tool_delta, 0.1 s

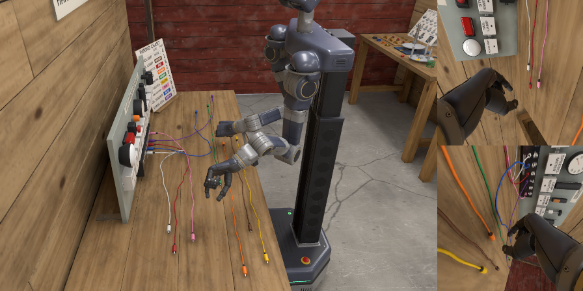R 23 856 1498, -7 64 77, -100 -1 -8, 12, tips 15 28 125, 16 66 126, 6 44 74, -10 40 66, -21 39 59. L -18 762 921, -28 65 -71, 93 0 -37, 13, tips 15 -27 124, 15 -66 126, 6 -43 74, -10 -40 66, -21 -39 60. Base. Camera 1733, 0 52 85, 100 0 0

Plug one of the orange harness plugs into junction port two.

R508500507501500500500t500500500i500500500m500500500r500500500l500500499 L500500500500500500499t500499500i500500500m500500500r500500500l500500500
